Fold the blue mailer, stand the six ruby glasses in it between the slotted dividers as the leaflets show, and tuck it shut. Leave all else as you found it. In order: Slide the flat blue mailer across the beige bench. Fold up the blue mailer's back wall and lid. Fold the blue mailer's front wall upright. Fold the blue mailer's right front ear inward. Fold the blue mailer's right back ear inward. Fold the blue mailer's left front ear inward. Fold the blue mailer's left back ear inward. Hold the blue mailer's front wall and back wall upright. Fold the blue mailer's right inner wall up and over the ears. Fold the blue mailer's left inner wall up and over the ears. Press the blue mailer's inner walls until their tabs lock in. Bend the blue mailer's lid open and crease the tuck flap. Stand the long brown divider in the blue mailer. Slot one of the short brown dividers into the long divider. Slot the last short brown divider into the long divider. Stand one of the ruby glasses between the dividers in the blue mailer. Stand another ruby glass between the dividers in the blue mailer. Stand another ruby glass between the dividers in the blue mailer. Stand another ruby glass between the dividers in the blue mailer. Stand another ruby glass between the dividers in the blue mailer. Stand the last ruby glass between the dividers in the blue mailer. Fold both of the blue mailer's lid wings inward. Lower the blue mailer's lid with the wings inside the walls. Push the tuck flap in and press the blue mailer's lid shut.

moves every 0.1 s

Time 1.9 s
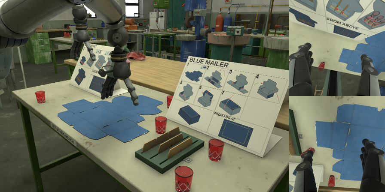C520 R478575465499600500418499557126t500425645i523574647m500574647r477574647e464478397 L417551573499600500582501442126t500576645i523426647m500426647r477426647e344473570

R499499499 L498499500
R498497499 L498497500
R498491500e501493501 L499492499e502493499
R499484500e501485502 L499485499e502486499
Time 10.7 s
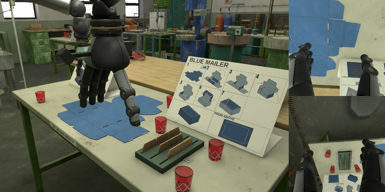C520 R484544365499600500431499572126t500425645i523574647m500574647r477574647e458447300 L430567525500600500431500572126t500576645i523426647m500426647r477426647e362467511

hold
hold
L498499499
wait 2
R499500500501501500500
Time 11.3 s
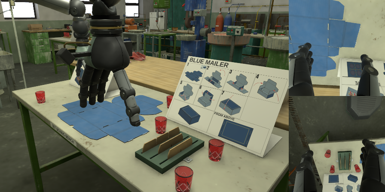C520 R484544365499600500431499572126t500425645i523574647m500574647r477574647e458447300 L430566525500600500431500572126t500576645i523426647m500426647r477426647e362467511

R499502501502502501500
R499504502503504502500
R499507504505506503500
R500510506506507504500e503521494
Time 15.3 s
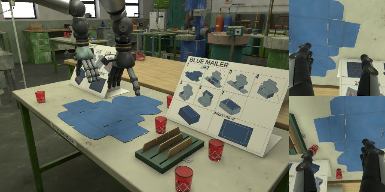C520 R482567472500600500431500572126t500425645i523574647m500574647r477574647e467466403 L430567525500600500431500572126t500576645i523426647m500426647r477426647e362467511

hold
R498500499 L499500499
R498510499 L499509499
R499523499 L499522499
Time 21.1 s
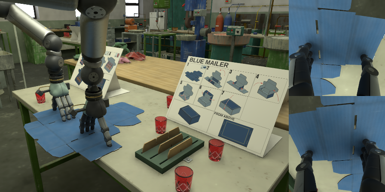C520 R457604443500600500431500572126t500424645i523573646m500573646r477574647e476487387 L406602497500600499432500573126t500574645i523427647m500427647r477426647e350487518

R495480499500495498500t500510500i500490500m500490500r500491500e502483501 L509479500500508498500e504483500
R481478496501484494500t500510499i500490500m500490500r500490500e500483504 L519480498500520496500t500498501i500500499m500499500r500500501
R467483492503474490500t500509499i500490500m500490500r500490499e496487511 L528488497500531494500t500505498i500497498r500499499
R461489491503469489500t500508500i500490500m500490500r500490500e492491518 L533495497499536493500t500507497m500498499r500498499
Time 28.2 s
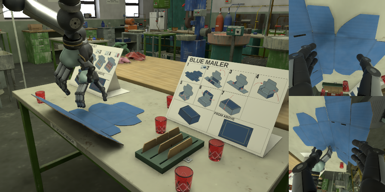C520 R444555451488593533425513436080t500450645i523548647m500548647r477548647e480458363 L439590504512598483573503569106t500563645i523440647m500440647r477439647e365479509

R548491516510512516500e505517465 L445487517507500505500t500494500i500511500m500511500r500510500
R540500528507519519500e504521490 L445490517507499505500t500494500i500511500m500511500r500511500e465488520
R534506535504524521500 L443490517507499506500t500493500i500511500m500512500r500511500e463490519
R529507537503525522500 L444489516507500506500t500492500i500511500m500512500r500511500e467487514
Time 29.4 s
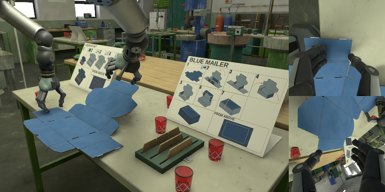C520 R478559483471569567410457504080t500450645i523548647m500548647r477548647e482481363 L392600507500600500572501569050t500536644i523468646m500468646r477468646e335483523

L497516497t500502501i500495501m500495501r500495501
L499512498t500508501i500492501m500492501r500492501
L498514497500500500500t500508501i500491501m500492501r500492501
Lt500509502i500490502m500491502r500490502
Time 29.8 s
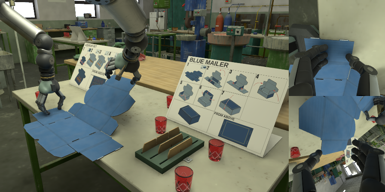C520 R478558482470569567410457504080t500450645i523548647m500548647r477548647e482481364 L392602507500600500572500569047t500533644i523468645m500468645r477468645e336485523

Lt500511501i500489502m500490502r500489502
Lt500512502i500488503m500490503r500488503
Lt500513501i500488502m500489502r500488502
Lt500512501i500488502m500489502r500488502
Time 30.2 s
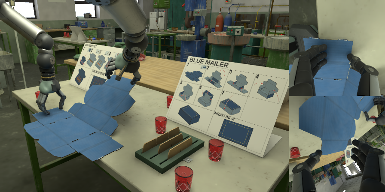C520 R478559482470569566410457504080t500450645i523548647m500548647r477548647e482481364 L393602507500600500572500569056t500540645i523466646m500465646r477466646e336485523

L495514495t500504500i500488502m500489502r500488502
R499498501 Lt500497500i500487502m500489502r500487502
Lt500495500m500489503
Lt500495500i500487502r500487502
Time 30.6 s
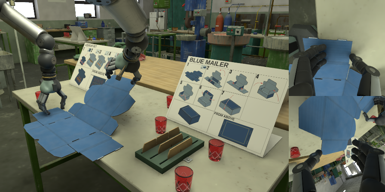C520 R478559483470569566410457504080t500450645i523548647m500548647r477548647e482481364 L393602507499600499572502569060t500542645i523464646m500464646r477464646e337485523

Li500487502m500489502r500487502
Li500487502m500489502r500487502
Li500487502m500488502
L493510493r500487502
L493505494
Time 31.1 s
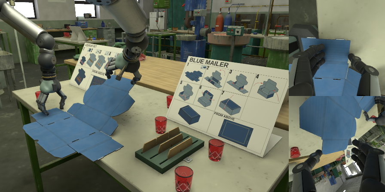C520 R478559483470569566410457504080t500450645i523548647m500548647r477548647e482481364 L393602506499600498572502569063t500540645i523458647m500459647r477458648e337485523

L494501496
L495497498m500495500r500494500
L497497499i500499500m500499500r500498500
Li500507499m500506499r500506499
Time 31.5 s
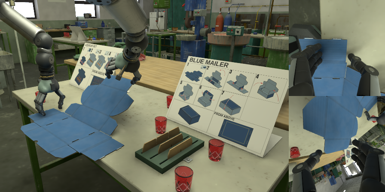C520 R478558483470569566410457504080t500450645i523548647m500548647r477548647e482481364 L392601506500600500572501569069t500539645i523452648m500453648r477452648e335484523

Li500510499m500509499r500510499
Li500509499m500508499r500509499
Lm500505499r500506499
hold
hold
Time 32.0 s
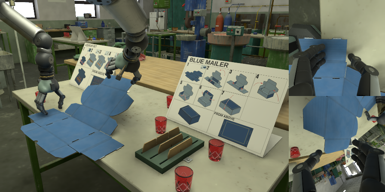C520 R478559483470569566410457504080t500450645i523548647m500548647r477548647e482480364 L392601506500600500572500569060t500540645i523461647m500462646r477462647e335484523

L500500499
hold
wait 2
L498499498t500497500i500504500m500503500r500503500
L498499497500499500500t500495500i500505500m500505500r500505500
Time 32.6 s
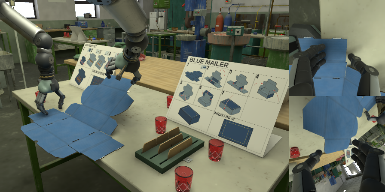C520 R478559483470569566410457504080t500450645i523548647m500548647r477548647e482480364 L392601506500600500572500569059t500539645i523462647m500462646r477462647e335484523

L498500497500498500500i500505500r500505500
L498500496t500495500i500505500m500505500r500505500
Lt500497500i500502500m500501500r500501500
L499500499t500491498i500505498m500505499r500504499
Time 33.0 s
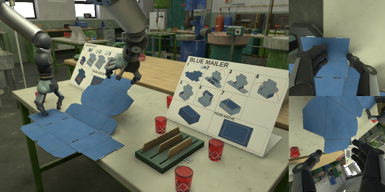C520 R478559483470569566410457504080t500450645i523548647m500548647r477548647e482481364 L391601504500600500571500571049t500534645i523467647m500467647r477467647e335485523

L499504500t500498500i500502500m500502500r500502500
L499508499t500495499i500504499m500503500r500503500
L499510499t500502501i500500501m500500501r500500501
L499513500r500500501
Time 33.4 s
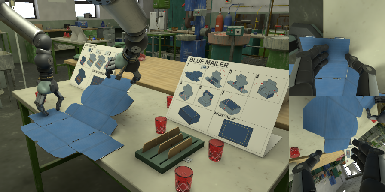C520 R478558483470569566410457504080t500450645i523548647m500548647r477548647e482480364 L391602504500600500571500571043t500531644i523470646m500470646r477469646e335485523

L499514500i500499501
R500501502 Lt500503501
hold
hold
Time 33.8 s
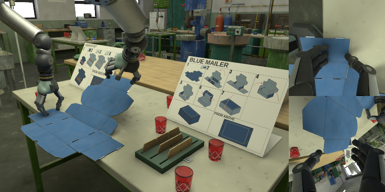C520 R478559483470569566410457504080t500450645i523548647m500548647r477548647e482481364 L391602505500600499571501571043t500530644i523470646m500470646r477469646e335485523

R503510511500497500500 Lt500504501
R506521522500495500500 Li500499502
R508530527500495500500 Lt500504502
R507531527500497500500 Lt500505502m500499502r500500502
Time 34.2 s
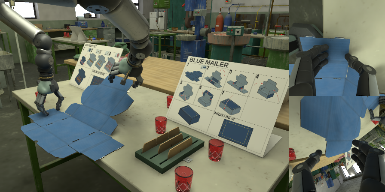C520 R480567490466568565410457498080t500450645i523548647m500548647r477548647e480486376 L391602505499600499571501571043t500530644i523470646m500470646r477469646e335486523

R495521527
R481507526 Lt500506502
R474485513498503503500 Lr500501501
R472467497495505507500 Lt500507502
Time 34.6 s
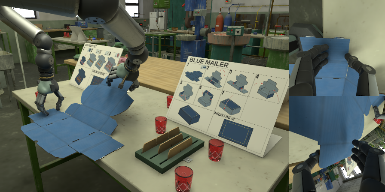C520 R474570499465568564411455499080t500450645i523548647m500548647r477548647e477489385 L391602505499600499571501571043t500530645i523470647m500469647r477469647e336485523

R474455484494506509500
R473454476493507510500e511474471 Li500498501
R472457471492507511500 Lt500508502
R469461468491507512500
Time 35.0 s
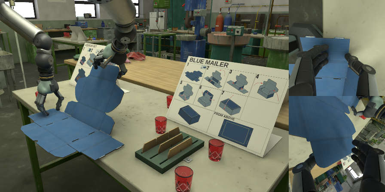C520 R462550489462569561419443514080t500450645i523548647m500548647r477548647e481479372 L391602504499600499571501571043t500531645i523470647m500470647r477470647e335485523

R467468465491508513500
R464475462490508513500 Lt500509502
R462484459490507512500
R460491458490506511500e502498470
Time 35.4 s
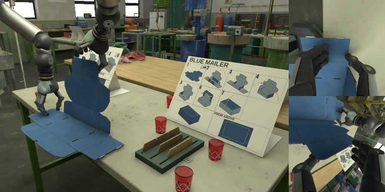C520 R447539472457570556433433532080t500450645i523548647m500548647r477548647e483476356 L391602504500600499571501570043t500531645i523470647m500470647r477470647e335485523

R460500458491504510500e500498472
R460507458493501508500 Lt500510502
R462516459495498505500 Li500497502m500498501
R463522460497497503500
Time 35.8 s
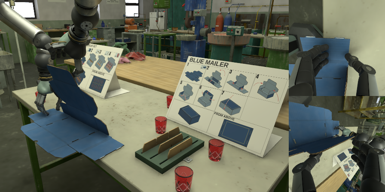C520 R430541453451571551442430541080t500450645i523548647m500548647r477548647e482478344 L391602504500600499571501570044t500532645i523470647m500470647r477470647e336485523

R465528463497497502500 Lt500508501
R468531466497497502500t500500499 Lt500500499i500496501
R472533471498497502500 Lt500496498i500500501m500501500r500502500
R476533475499498502500e497513490 L498514499502499498500t500489497i500503499m500504499r500504499
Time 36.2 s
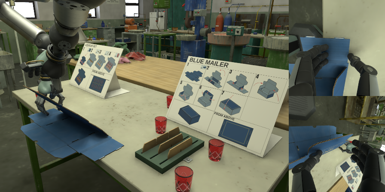C520 R416554438447571546442430541080t500451645i523548647m500548647r477548647e481485336 L391602505498600498571503570050t500538646i523470646m500470646r477469646e337485523

R482528481499498501500 Lt500488497i500504499m500505499r500505499
R488521487t500499500 Lt500489498i500504500r500505500
R493512494 Lt500490498m500504500
Li500505501m500505501r500505501
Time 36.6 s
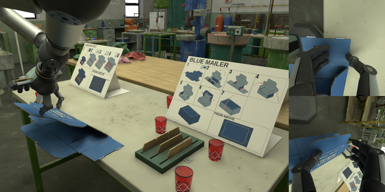C520 R410564431445571545442429540079t500451644i523548647m500548647r477548647e480488334 L391602504498600499571502571043t500532644i523472645m500471645r477471645e336486523

Rt500499501 Lt500493499i500504501m500504501
Lt500494500r500504501
Rt500498501 Lt500495500i500503501m500503501
Lt500496500r500503501
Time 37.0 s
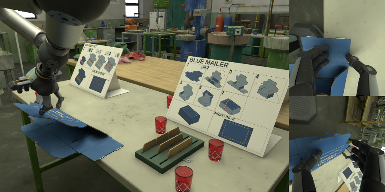C520 R410564431445571545442429540080t500451645i523548647m500548647r477548647e480488335 L391602504498600499571502571043t500532645i523472645m500471645r477471645e336486523

Lt500498500i500502501m500502501r500502501
Lt500499500i500501501m500501501
Lr500501501
Lt500500499
hold
Lt500501500i500500501
Lt500499500i500501501
Lt500498500i500500501
Rt500499499 Lt500497500
Li500502501m500502501r500502501
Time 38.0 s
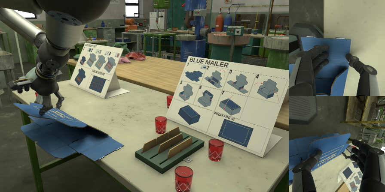C520 R410564432445571545442429540080t500450645i523548647m500548647r477548647e480488335 L391602504498600498571503571043t500533644i523472645m500471645r477471645e336486523

hold
Lt500498500
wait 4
Li500501501m500501501
Rt500498501
hold
hold
hold
Rt500499500
hold
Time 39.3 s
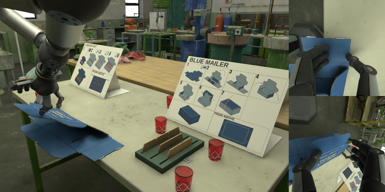C520 R410564432445571545442429540080t500450645i523548647m500548647r477548647e480488335 L391602504498600498571503571043t500533644i523472645m500471645r477471645e336486523

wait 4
Rt500499499
hold
hold
R507486509t500499500
R516471519500501500500
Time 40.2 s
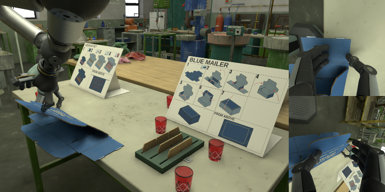C520 R412560434445571545442429540080t500450645i523548647m500548647r477548647e480487335 L391602504498600499571502571043t500533644i523472645m500471645r477471645e336486523

R525462530501502499500
R532458538502503498500
R538461544503503498500t500501500e505479521
R541468546503503497500
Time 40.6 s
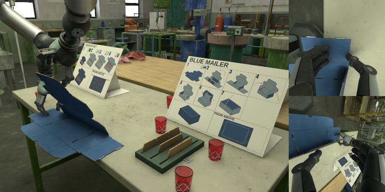C520 R427543451449570549442430540081t500449645i523548647m500548647r477548647e482479341 L391602504498600498571503571043t500533644i523472645m500471645r477471645e336486523

R544478548505502495500
R548486545507500493500 L499511501
R553494520509495490500 L499502501
R555499493511490487500 L500491500
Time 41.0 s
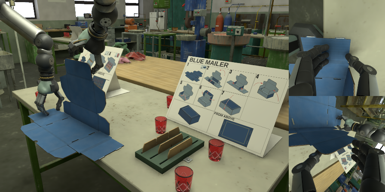C520 R450538464455570555432433530080t500450645i523548647m500548647r477548647e483476349 L391602505498600499571502571042t500532644i523472646m500471646r477471646e336485523

R547501476511489487500e496493473 L500481500t500499500r500502500
R534501473509491489500 L499475498t500501500i500497500m500498500r500498500
R517500482505495494500 L498483498r500497500
R504501494501499498500
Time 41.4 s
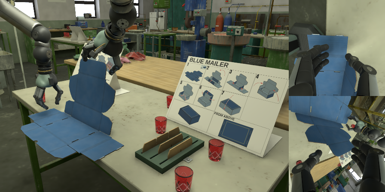C520 R463539455457569558421440514080t500450645i523548647m500548647r477548647e482474339 L391594504500600500570500571044t500532644i523470646m500470646r477471646e333481524

hold
hold
hold
hold
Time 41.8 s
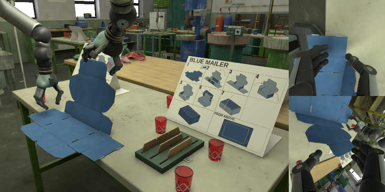C520 R463539456458570558421440515080t500450645i523548647m500548647r477548647e482474339 L391595505500600500570500571044t500532644i523469646m500470646r477470646e333481524

R498499497 L498499498
R497500498
R498500499
hold
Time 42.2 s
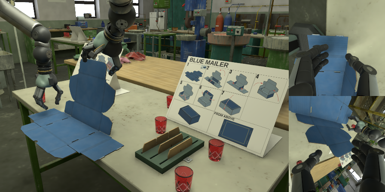C520 R462539456458570558421440515080t500450645i523548647m500548647r477548647e481474338 L391594504500600500570500571044t500532644i523469646m500470646r477470646e333481524

hold
L499499499
R497503496500497497500t500503500i500497500m500497500r500497500 L501493497t500504500i500496500m500496500r500496500
R493510491499490492500t500507500i500494500m500493500r500494500 L505480494t500507500i500493500m500492500r500492500
R488517485498483486500t500510500i500491500m500490500r500490500 L509471489500493500500t500510500i500490500m500489500r500489500e508484499
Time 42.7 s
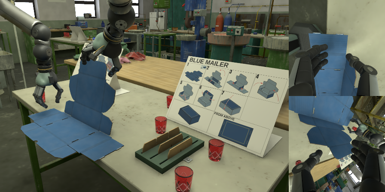C520 R461541454458572555417445510076t500452645i523546647m500545646r477545647e482474339 L392591503500600500570500571050t500535644i523466646m500467646r477467646e333479524

R484522479497477481500t500511500i500489500m500490500r500490500 L510473484500479500500t500512500i500489500m500488500r500488500e510487499
R482526476496474479500i500495500m500495500r500495500 L508481483500469500500t500513500i500488500m500488500r500488500e509496498
R481528475496472477500t500504500i500495500m500496500r500496500 L506490485499465500500t500513500i500488500m500488500r500488500e508503499
R481529475496472477500i500499500m500499500r500498500 L504498486499464500500t500513500i500488500m500488500r500488500e509507498
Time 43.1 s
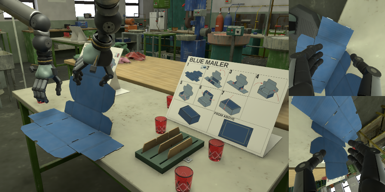C520 R454553443465586536407472477058t500462645i523537647m500537647r477537647e482470344 L396582497500600500537500593077t500548644i523453647m500453647r477453646e336476523

R481528475496473477500t500505500i500496500m500496500r500496500 L503500487500464500500t500513500i500488500m500488500r500488500
R480528475496473477500t500501500i500499500m500499500r500499500 L503501487500464500500t500511501i500488500m500488500r500488500
R479529474496473477500t500505500i500497500m500497500r500498500e501497526 L503500487500464500500t500513500i500488500m500488500r500488500
R474532476497477478500t500499500i500500499m500501500r500501500e501501531 L503500486500464500500t500510501i500488500m500490500r500489500
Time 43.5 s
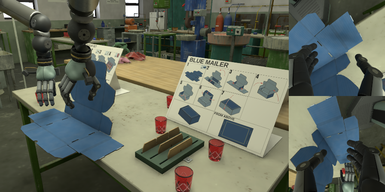C520 R448564434482596522417498445054t500464645i523535647m500535647r477535647e483469353 L398582492500600500489500599102t500560645i523440647m500440647r477440647e339480522

R466536479499483480500i500500499e499511542 L503501486500464500500t500513500i500490500m500493500r500490500
R458539483501490483500i500501500m500501500r500501500 L506506487500464500500t500511500m500491500
R454540487503497486500t500499500 L510515488499465500500i500495500r500495500
R454539490504501488500 L515522492500473500500
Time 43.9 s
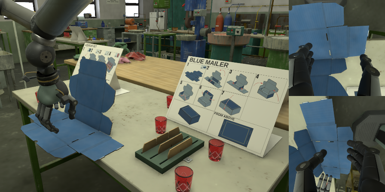C520 R430583424507597521434520428054t500463645i523535646m500535647r477535647e481477374 L401586485500600500435500576126t500575645i523428647m500427647r477428647e344485521

R455539490504501488500 L515528497500486500500e518517490
R457535491504501489500 L513525500
R463528493504501491500e446537573 L506513500
R473520495503500494500e450520556 L500503499
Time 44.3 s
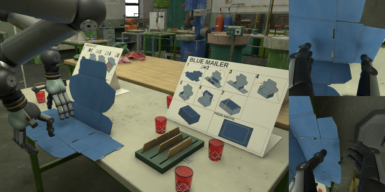C520 R413598421522594526437534430054t500463645i523535647m500535647r477535647e462496407 L407595485499600500426500567126t500576645i523426647m500426647r477426647e350491517

R486509497502500496500 L499499499
R496502498
hold
hold
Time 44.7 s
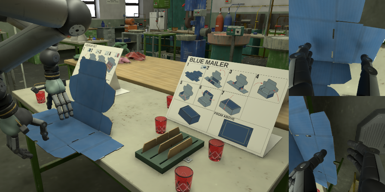C520 R410600420525593528438538431054t500463645i523535647m500535647r477535647e454499416 L407595485500600500426500567126t500576645i523426647m500426647r477426647e349491517

hold
hold
R499499500
hold
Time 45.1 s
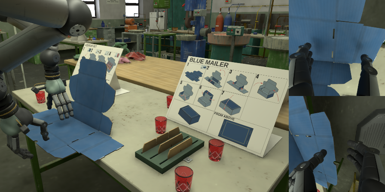C520 R410600420525593528438538431054t500463645i523535647m500535647r477535647e454498415 L407595485500600500426500567126t500576645i523426647m500426647r477426647e349491517

R500499499
hold
hold
L499511499
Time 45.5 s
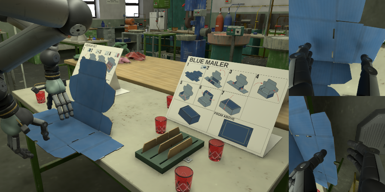C520 R410600420525593528438538431054t500463645i523535647m500535647r477535647e454498415 L407595485500600500426500567126t500576645i523426647m500426647r477426647e349491517

L499522499
L499520499
L501513500
L503506502501502500500
